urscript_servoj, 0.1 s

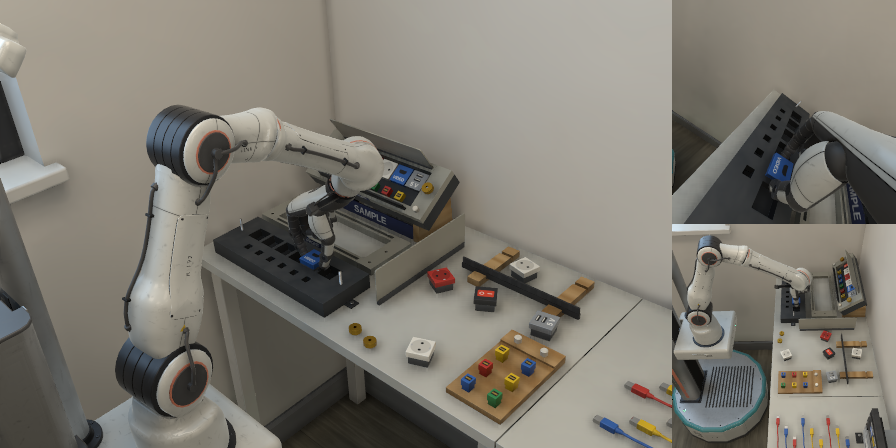R joints -5 15 107 23 72 -127, 535 181 57, 0 0 -100, 0 100 0, 21, tips 21 38 177, 21 98 178, 9 64 89, -15 61 79, -31 59 72. Torso joints 385. Base. Camera -303 -835 929, 57 64 -52, 71 -70 -8
servoj([-0.0944, 0.2667, 1.8729, 0.4004, 1.2626, -2.2178])
rq_move(215)
set_thumb([0.021, 0.038, 0.177])
set_index([0.021, 0.098, 0.178])
set_middle([0.009, 0.064, 0.089])
set_ring([-0.015, 0.061, 0.079])
set_little([-0.031, 0.059, 0.072])
set_torso([0.385])
set_base([0.000, 0.000, 0.0000])

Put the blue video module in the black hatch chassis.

servoj([-0.0946, 0.2670, 1.8728, 0.4013, 1.2616, -2.2182])
rq_move(243)
set_thumb([0.023, 0.054, 0.173])
set_index([0.024, 0.079, 0.174])
set_middle([0.009, 0.064, 0.090])
set_little([-0.030, 0.059, 0.072])
set_base([0.000, 0.000, 0.0001])
